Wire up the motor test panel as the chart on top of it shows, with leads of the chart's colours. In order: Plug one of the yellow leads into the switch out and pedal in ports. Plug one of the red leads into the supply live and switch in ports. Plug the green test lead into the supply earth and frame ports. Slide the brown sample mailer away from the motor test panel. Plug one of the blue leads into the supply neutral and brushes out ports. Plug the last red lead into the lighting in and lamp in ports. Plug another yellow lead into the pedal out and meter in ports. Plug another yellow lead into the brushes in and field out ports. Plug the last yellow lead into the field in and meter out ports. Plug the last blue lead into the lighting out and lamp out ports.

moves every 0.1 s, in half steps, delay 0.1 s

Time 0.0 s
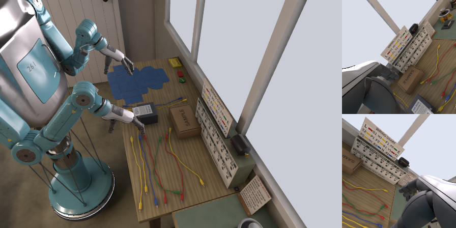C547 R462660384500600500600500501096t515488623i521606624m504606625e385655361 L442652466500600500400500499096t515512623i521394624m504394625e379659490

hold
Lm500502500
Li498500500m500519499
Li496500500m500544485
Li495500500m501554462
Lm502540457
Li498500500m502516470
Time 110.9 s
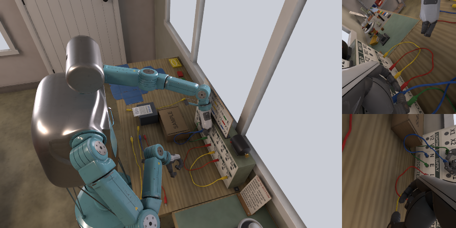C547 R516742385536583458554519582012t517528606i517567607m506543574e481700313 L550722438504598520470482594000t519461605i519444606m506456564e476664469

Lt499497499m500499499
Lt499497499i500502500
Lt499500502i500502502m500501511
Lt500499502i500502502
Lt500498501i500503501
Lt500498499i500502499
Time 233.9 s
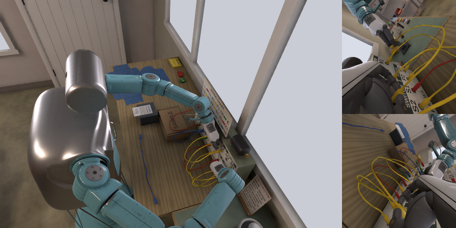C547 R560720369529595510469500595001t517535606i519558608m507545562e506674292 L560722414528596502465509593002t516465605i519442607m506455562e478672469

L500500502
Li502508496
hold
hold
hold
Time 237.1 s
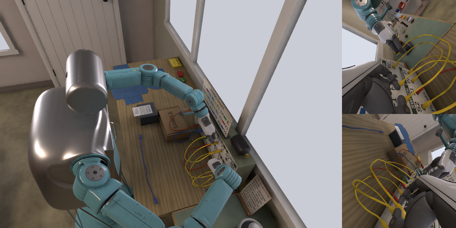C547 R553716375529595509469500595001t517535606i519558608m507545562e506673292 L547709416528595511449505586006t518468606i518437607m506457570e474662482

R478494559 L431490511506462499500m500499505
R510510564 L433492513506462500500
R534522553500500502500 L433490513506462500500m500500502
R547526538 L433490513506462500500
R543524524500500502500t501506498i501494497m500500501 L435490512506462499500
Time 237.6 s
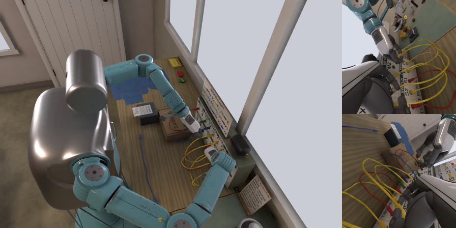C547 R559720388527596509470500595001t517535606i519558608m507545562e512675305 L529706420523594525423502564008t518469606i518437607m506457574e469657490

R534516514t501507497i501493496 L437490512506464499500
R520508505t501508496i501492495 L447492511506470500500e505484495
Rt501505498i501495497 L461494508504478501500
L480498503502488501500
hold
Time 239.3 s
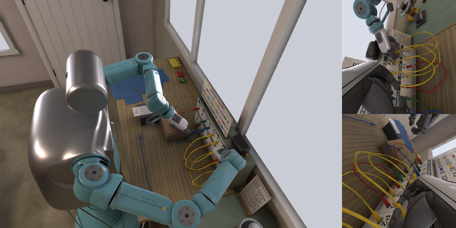C547 R565722390526596509468500595001t518535606i518558608m507545563e514676313 L519704422518593533412500547008t518469606i518437607m506457574e470655489

R511498503
R511500503
Rt500506497i501493496 L500500500
Rt500508497i501492496
R500500500t501509496i502491495
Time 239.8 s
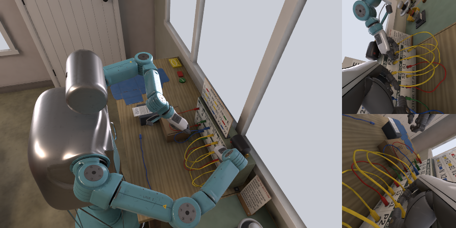C547 R566722390527596509468500595001t518535605i518557608m507545563e515676315 L518704422518593533412500547008t518469606i518437607m506457574e470655489

hold
R502500500
Rt500509496
hold
hold
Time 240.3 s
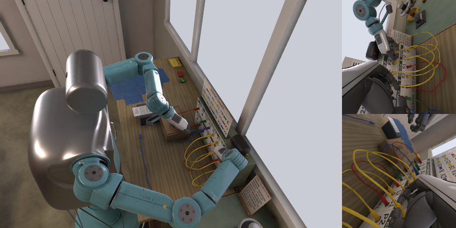C547 R567722390527596509469500595001t518535606i519557608m507545563e515676314 L518704422518593533412500547008t518469606i518437607m506457574e470655489

R505498497t501512494i502489493
R509498496500500502500t502517490i503484489
R514498499i502483489
R517498502t502517490
R521498501500500498500
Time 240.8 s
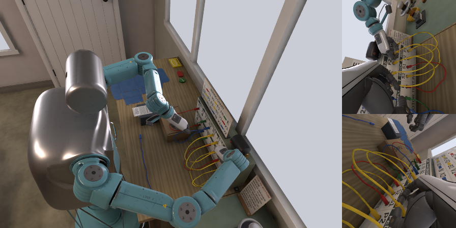C547 R568722390525596509468500595000t519537605i519558607m507545563e515676316 L518704422518593533412500547008t518469606i518437607m506457574e470655489

R523496502
R524496498
R521496495
R521496495
hold
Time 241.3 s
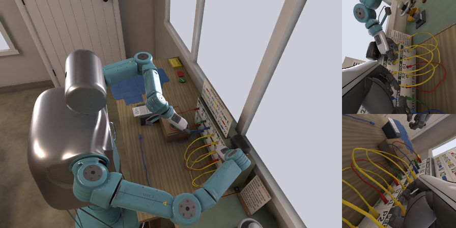C547 R569722390525596509467500594000t520537605i519558608m507545563e515676318 L518704422518593533412500547008t518469606i518437607m506457574e470655489

hold
R516496496500502500500t500512493i502486492 L505506511500494500500t499503500i499497500
R512498497t500504498i501495498 L504510524500488500500t499504500
R508498498t500499500i500500501 L501516537502482500500
R503498497t500499500i500501500 L501518545502478500500t500501500i500499500
R500496498500500502500t499498500i499501499 L500518549502474500500
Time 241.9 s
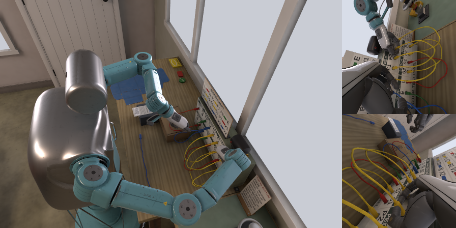C547 R569721390526596509468500595001t521536605i519560609m507545563e515676317 L518706428515593535408500538013t517473606i517434607m506457574e468657492

R493488498t500498500i500501499 L499518552502474500500
R484466496t500497501i500502499 L499520552504474499500
R475448490498502500500t500498500 L499522552504474499500
R471452483498514499500t498498501i499502500m500499505 L500522549504472499500e491504513
R469466477500528498500m500498507 L500526548502472500500
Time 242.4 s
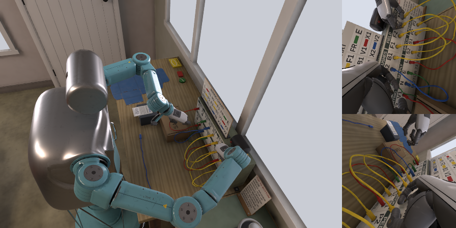C547 R565714389526596508469501595006t520533605i519563608m507545563e515672311 L517712442507592539401500515013t517473606i517434607m506457574e465660496

R468484473500536498500t498498501m500498508 L501530543502474500500
R473496474499538496500m500500506 L500534541502474500500
R477502475499540496500e480492452 L498538533504474499500
R480504476499540496500m500501502e481490459 L499540527504476499500
R480504476499538496500 L501534518502482500500
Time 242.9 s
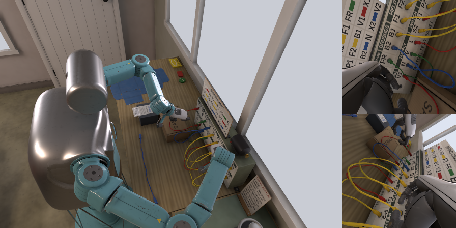C547 R558711381531595496506502600008t518531606i518563608m507544573e510670297 L517722453496591542401501489013t517473606i517434607m506457574e464665496

R480504476500538498500 L501524514500488500500
R479506474500540498500 L500512506
R482506476497540497500
R482506476497540497500
R482508478499538496500
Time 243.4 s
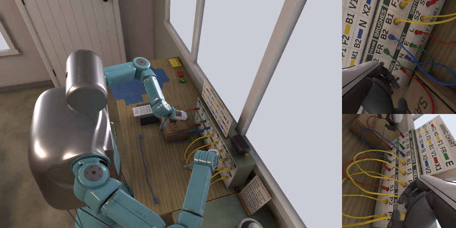C547 R553712374531594485537503593008t518531606i518563608m507544574e506671291 L516725455494591542401501483013t517473606i517434607m506457574e464667496

R482508478499538496500
R482510476497540497500
R482512478497540497500
R485512481499538496500
R485516481499538496500
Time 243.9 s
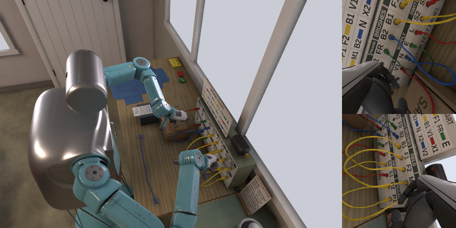C547 R549714368527593473567502574008t518531606i518563608m507544574e506674291 L516725455494591542401501483013t517473606i517434607m506457574e464667496

R485518481497540497500e508510516
R488522485497540497500
R490524486497538497500
R491528488499538496500
R491528488499538496500
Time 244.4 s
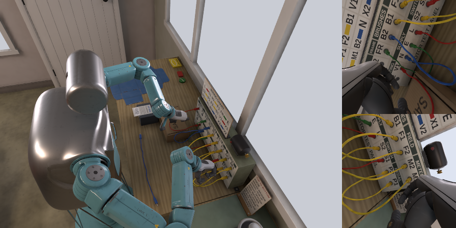C547 R545720363518591464589500546008t518531606i518563608m507544574e507679297 L516725455494591542401501483013t517473606i517434607m506457574e464667496

R493524489497530497500
R494518493498522499500
R497508497500512498500
R500502498
hold
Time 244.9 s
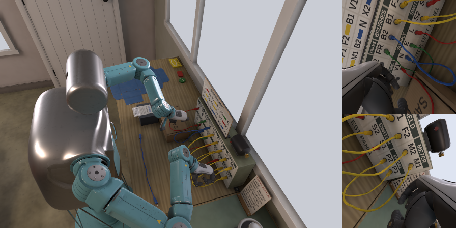C547 R544724361513591460597498526008t518531606i518563608m507544574e508682300 L516725455494591542401501483013t517473606i517434607m506457574e464667496

hold
B499500500
B493501500
L500500500 B481504500
B467507500
L494498500501500498500 B456509499
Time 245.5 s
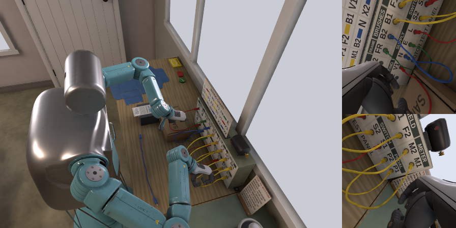C547 R536725360512591460597498526008t518531606i518563608m507544574e500682300 L509725454494591542401501483013t517473606i517434607m506457574e456667495

B447511499
L500500500 B442512500
R498500500 B441512500
B443511499
B448511499
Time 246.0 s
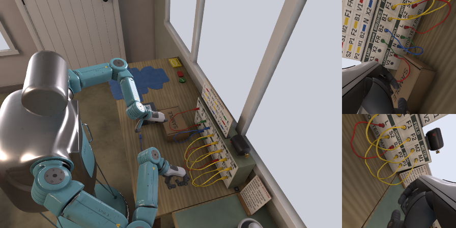C547 R504724357513591460597498526008t518531606i518563608m507544574e468682296 L478725451495591542401502484013t517473606i517434607m506457574e425667492

B456509500
B467507500
B480504500
B492501500
hold
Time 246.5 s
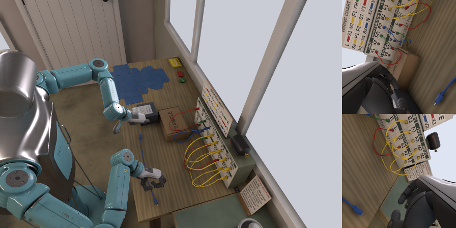C547 R488724355513591460597498526008t518531606i518563608m507544574e452682295 L461725449495591542401502484013t517473606i517434607m506457574e409667490

hold
hold
hold
hold
R500504500t500499500 L500504500
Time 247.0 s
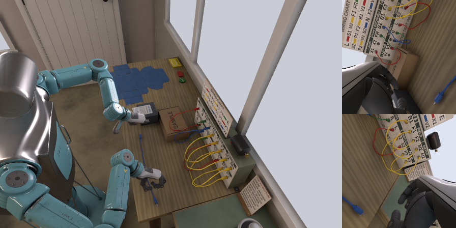C547 R489724355513591460597498526008t518531606i518563608m507544574e453682295 L462725449495591542401502484013t517473606i517434607m506457574e409667490

R500528500500496500500t499496500i499503500 L500528502500498500500
R500556502500490500500 L500556502
R500584502500486500500 L500584502500496500500
R499602502500484500500 L499600502500494500500e499550482
R499606502500484500500 L499604502e499550480
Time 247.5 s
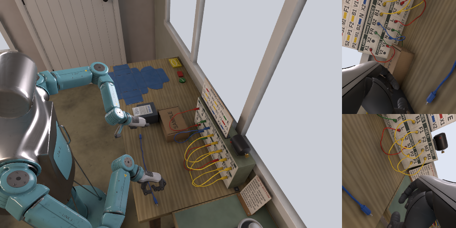C547 R489738355515591461594498533013t517527606i517566608m507544574e449688293 L462738450493590542402502481013t517473606i517434607m506457574e409676487

R499596502500486500500 L501594504500498498500e497546480
R499574502500492500500 L500574502
R500552500 L500550500
R500528500 L500526500500500500500
hold
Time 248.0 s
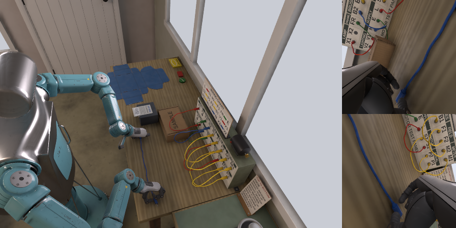C547 R489758356518591462592498540013t517527606i517566607m507544574e446694294 L462758450493590542402502479013t517473606i517434607m506457574e408684484

hold
R498506500t501502500i500498500 L500506502t501498501i500502501
R500508500t501505500i501496500 L500508502500498500500t501495501i501504501
R500510500 Li501504500
Ri501496501 Li500505500
Ri500496501 L498510500t501498500i500505500
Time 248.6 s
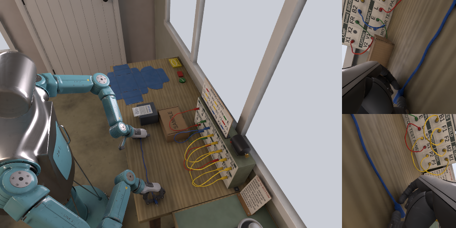C547 R489758356519591462592497540008t517531606i518563607m507544574e446694294 L462758450493591542402503478007t516469606i518438607m506457574e408684483

Rt501502501i500496501 Li500504501
Rt501502501i500496501 Lt501498500i500504501
Rt501503501i501496501 Lt501497501i500504501
Ri501496501 Lt501497501i500504501
R495510497t501500500i500500501 Lt501499499i500502499
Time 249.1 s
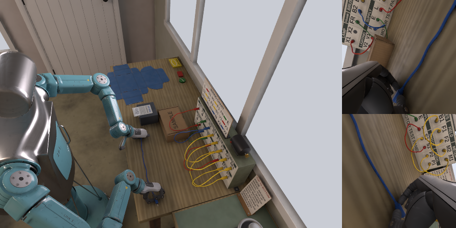C547 R489758356519591463592497540003t517534606i519559607m507544574e446694294 L463758450494591542402503478003t517466606i518441607m506457574e409685483

Rt501504498i500495498m500500499 Lt502493496i502507496m500500498
Rt502510494i502490494m500500497 Lt503487493i503512493m500500497
Rt503514492i503486492 Lt502486493i502514493m500500497
R496498499t502512494i502487494m500500497 L495500497t501488494i500513494m500500497
R496474499m500500497e507484494 L495480497t501489495i498511495m500500497
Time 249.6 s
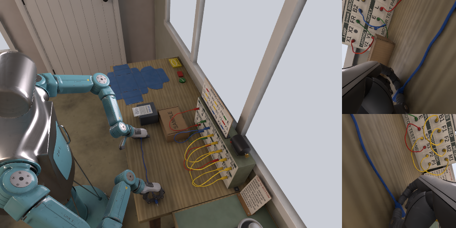C547 R489758356519591462592497540002t517535605i518559607m507544571e446694294 L463758451494591542403504478000t517464604i524443606m506457571e408684484

R500450506498494500500i502488494m500500497e514474497 L496460499500506502500t503490496i495509496m500500497
R502438524492484502500t501508495i502491495m500500497e522470507 L498442500500516500500t504492497i495507496m500500497
R502444541487476505500t500504498i501495498m500500497 L496442499500526500500t504496499i498505497m500500497
R503456551485470508500m500500497 L496450499502532500500t502498499i500504498m500500497
R502466555484468508500i501496498m500500497 L496460499502534500500i499504497m500500497e484460533
